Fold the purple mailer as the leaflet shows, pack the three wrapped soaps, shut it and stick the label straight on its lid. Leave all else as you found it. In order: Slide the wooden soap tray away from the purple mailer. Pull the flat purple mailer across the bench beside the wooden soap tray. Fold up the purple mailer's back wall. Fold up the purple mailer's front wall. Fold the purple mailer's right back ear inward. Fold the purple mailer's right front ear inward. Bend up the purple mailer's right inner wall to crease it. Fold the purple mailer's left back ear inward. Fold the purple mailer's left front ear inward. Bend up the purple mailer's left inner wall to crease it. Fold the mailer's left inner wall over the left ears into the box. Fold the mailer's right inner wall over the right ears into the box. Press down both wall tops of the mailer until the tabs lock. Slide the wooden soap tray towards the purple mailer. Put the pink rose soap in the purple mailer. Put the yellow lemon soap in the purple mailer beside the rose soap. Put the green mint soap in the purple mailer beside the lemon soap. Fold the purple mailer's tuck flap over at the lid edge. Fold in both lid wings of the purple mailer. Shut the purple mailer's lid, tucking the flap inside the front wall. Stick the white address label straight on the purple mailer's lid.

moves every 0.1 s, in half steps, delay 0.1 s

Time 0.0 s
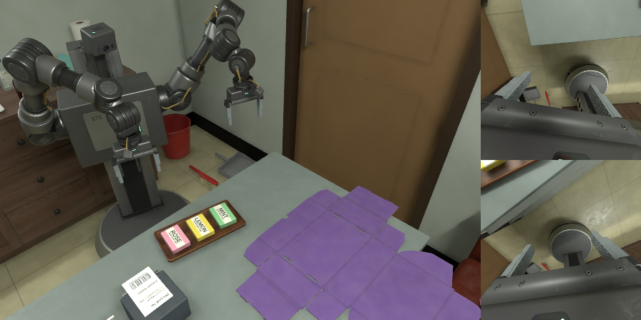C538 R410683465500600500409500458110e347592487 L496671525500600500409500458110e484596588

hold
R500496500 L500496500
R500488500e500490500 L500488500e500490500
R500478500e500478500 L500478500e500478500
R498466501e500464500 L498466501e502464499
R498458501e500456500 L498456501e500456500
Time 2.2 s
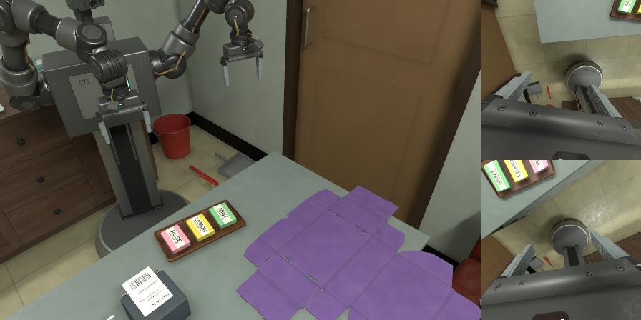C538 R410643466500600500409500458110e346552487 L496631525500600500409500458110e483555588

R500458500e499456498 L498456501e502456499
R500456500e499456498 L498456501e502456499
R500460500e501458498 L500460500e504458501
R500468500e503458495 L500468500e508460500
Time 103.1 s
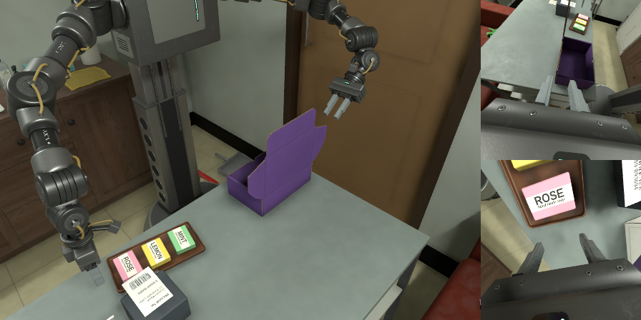C538 R396698386500600500552500415070e373595433 L567656501442558443431502573030e572589592

hold
hold
hold
R504528501
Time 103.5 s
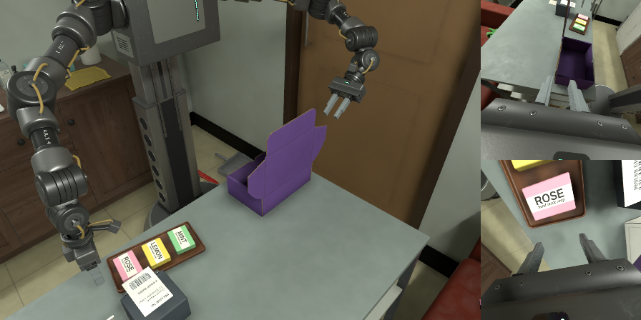C538 R396698386500600500552500415070e373595433 L567656501442558443431502573030e572589592

R507554504
R508562506
R507546504
R512526507
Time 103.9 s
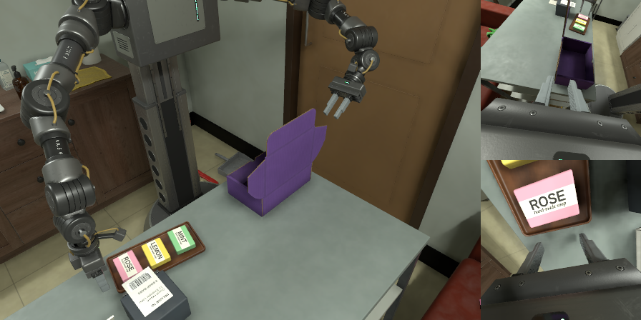C538 R397709387500600500552500415070e379603435 L567656501442558443431502573030e572589592

R520510513
R530500521
R539500529
R549500539
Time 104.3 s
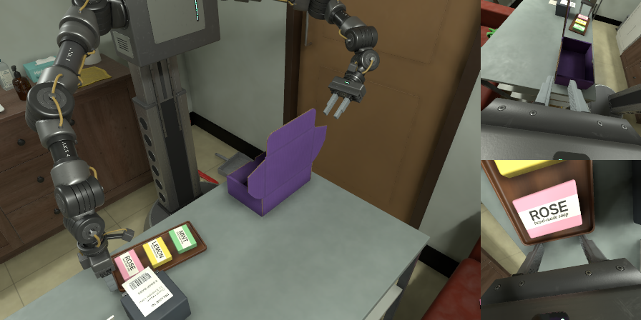C538 R403710391500600500552500415070e379603435 L567656501442558443431502573030e572589592

R560500546
R565498549
R567498551500500500500e515496496
R565500551e520496497
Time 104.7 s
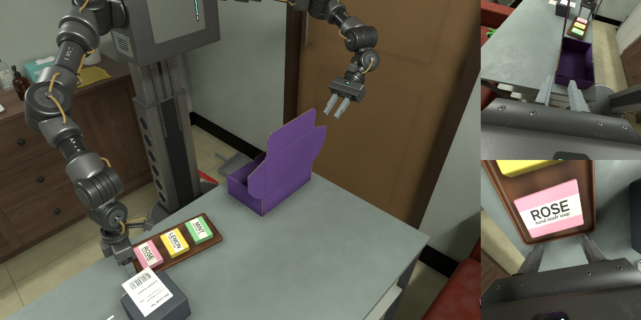C538 R415710400500600500552500415070e380602434 L567656501442558443431502573030e572589592

R565500551
R555500544
R546500535
R531500525
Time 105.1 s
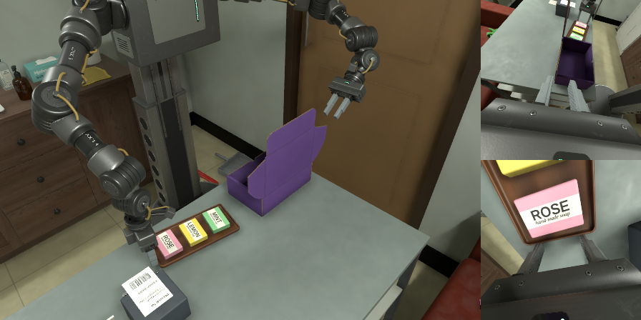C538 R426710409500600499552500414070e384603434 L567656501442558443431502573030e572589592

R521494517500500500534
R503458505
R496424499501498498500
R513424511507498488500
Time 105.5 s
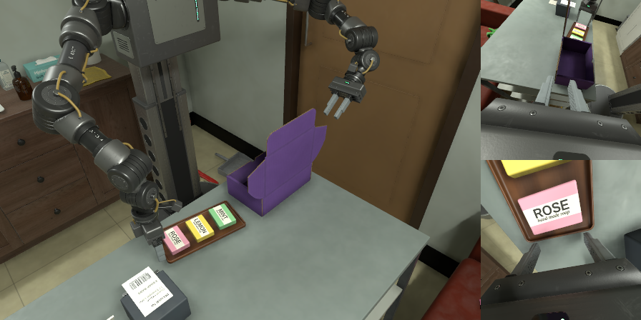C538 R428703411501600499552499415100e382599433 L567656501442558443431502573030e572589592

R539450531515496478500
R559472543520494472500
R561482542518494473500
R543490530513496480500
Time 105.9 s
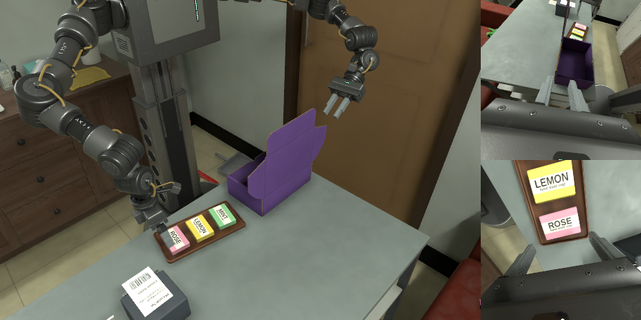C538 R438695418517598511555500416104e378597433 L567656501442558443431502573030e572589592

R523494517508498490500
R508498506
R502498501501500498500
R500500500
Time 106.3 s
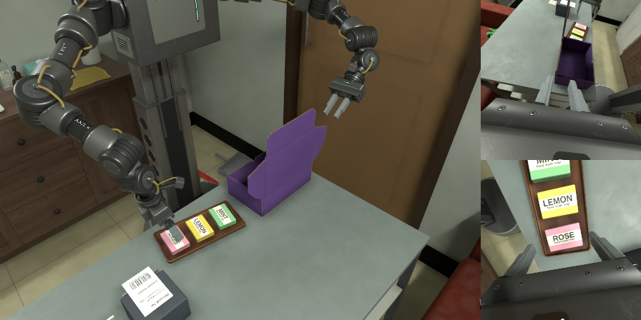C538 R441694420521597514556500417104e377597433 L567656501442558443431502573030e572589592

hold
hold
R499538496500502500500
R500570492500504500500
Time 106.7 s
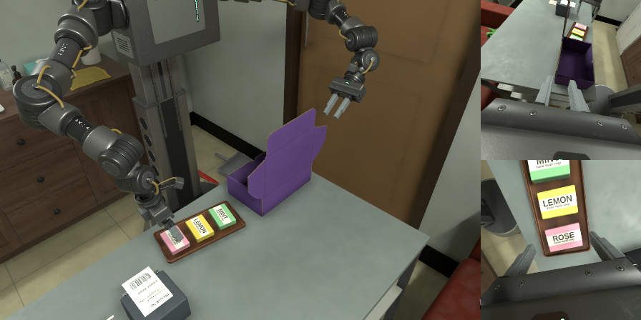C538 R441696419522596514555500417104e378599433 L567656501442558443431502573030e572589592

R498572494500504500500e525536510
R499544496e514520507
R498518499e505508503
Re502502499
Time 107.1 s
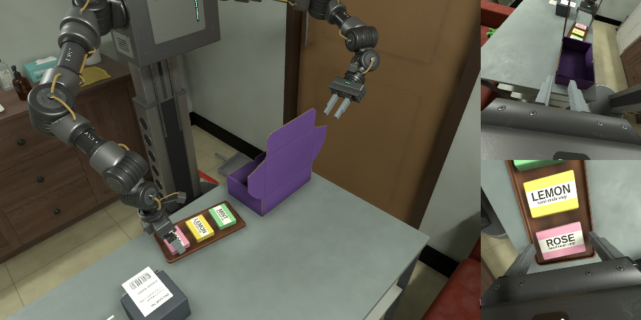C538 R441707419522596514554500416104e381604435 L567656501442558443431502573030e572589592

hold
hold
R500500500
R500500500500500500497
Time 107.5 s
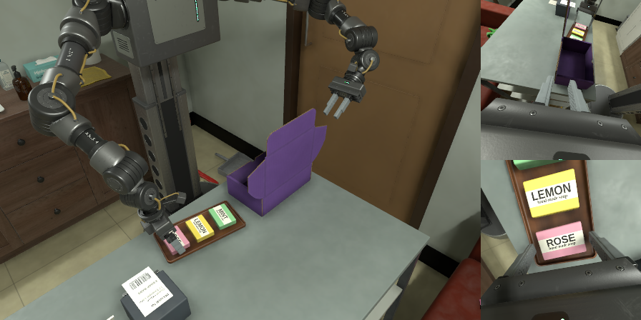C538 R441707419522596514554500416104e381604435 L567656501442558443431502573030e572589592

hold
hold
R500500500500500500497
hold
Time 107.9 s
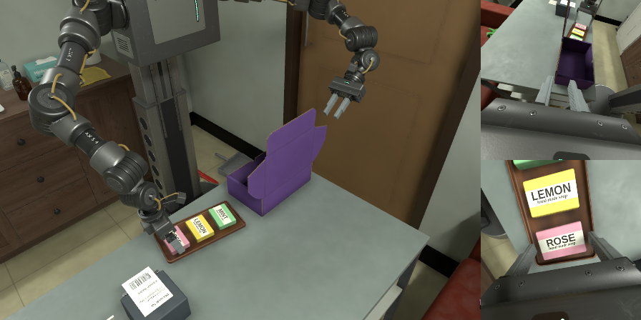C538 R441707419522596514554500416098e381604435 L567656501442558443431502573030e572589592

R500500500500500500497
hold
R501500502500500500497
hold
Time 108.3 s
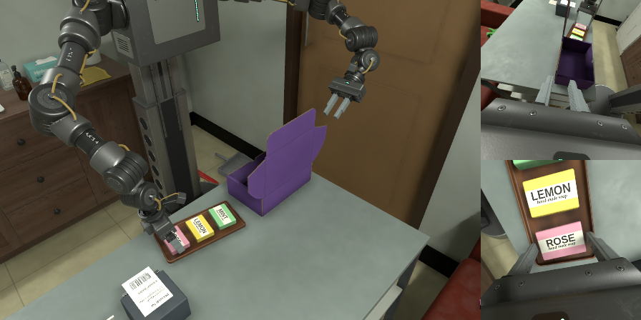C538 R441707419522596514554500416092e381604435 L567656501442558443431502573030e572589592

R500500500500500500497
hold
R500500500500500500497
hold
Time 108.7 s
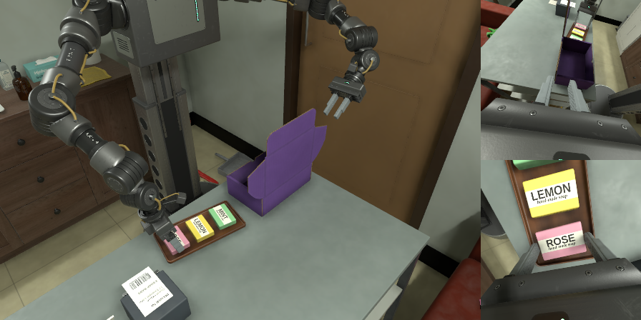C538 R441707419522596514554500416086e382604435 L567656501442558443431502573030e572589592

R500498500500500500497
hold
R500498500500500500497
R498494501
R498470501500500500497
R503442503
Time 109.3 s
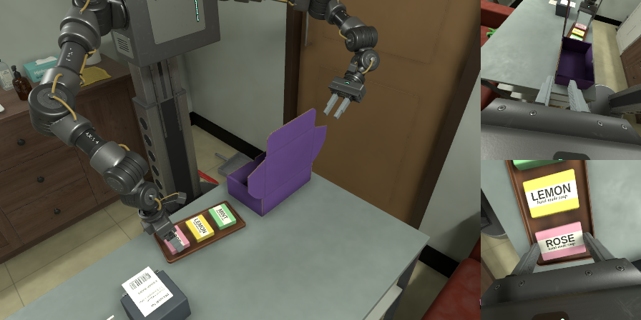C538 R441706419522597514554500416085e381603434 L567656501442558443431502573030e572589592

R520426522
R542424541498498501500
R561438560498496501500
R574454572498494499500
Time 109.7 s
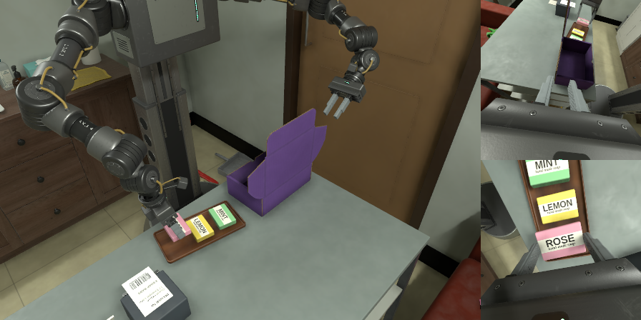C538 R446692424522597513554499416085e380597433 L567656501442558443431502573030e572589592

R582468578499494498500
R587472579499494498500e566496499
R586474577499494498500
R586474575498494499500
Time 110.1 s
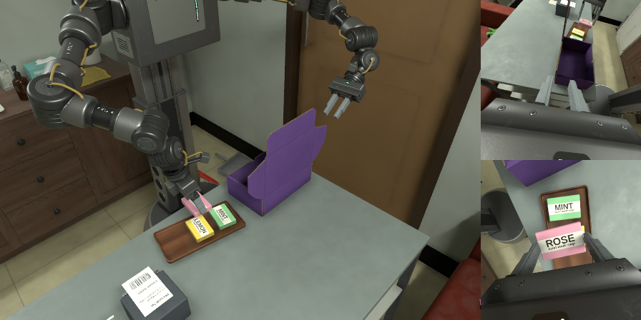C538 R462685439523597513557498418085e392596433 L567656501442558443431502573030e572589592

R586478575499494498500
R590480576499494498500
R590486574499494498500
R588490576498494499500
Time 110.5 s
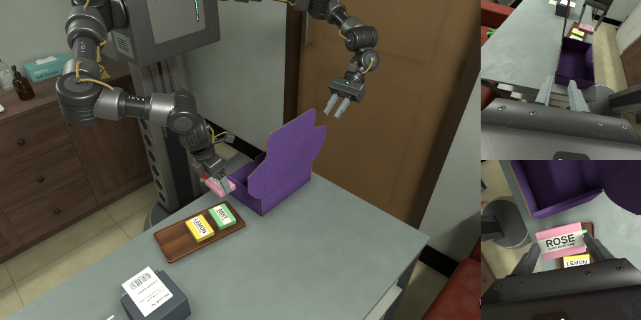C538 R480681454523596513561496421085e409598436 L567656501442558443431502573030e572589592

R588492576498494499500e597500532
R588494576498494499500e599498538
R586498577498494499500e597500545
R585504581499494498500
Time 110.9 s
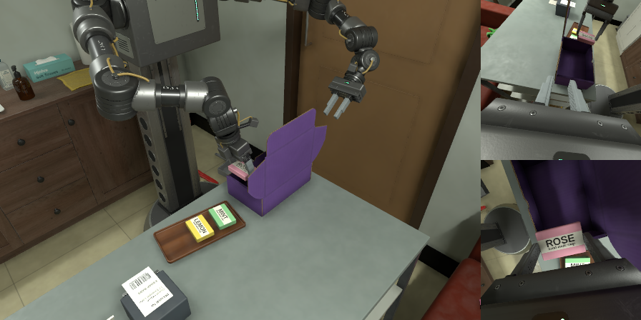C538 R497680469523596512564495423085e428598443 L567656501442558443431502573030e572589592

R585506581499494498500
R581510580498494499500
R576512577498494499500
R566512572
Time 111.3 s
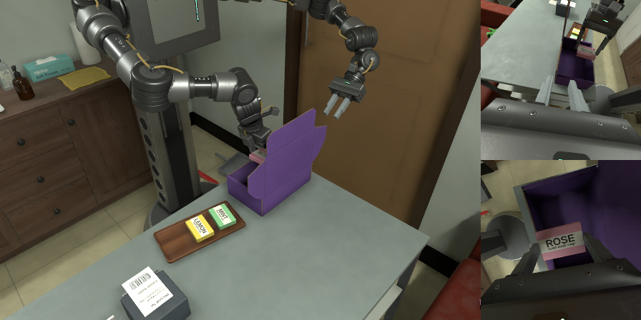C538 R514682486523596512567493426085e446600456 L567656501442558443431502573030e572589592

R545508546499496498500
R523502525
R508500506
hold
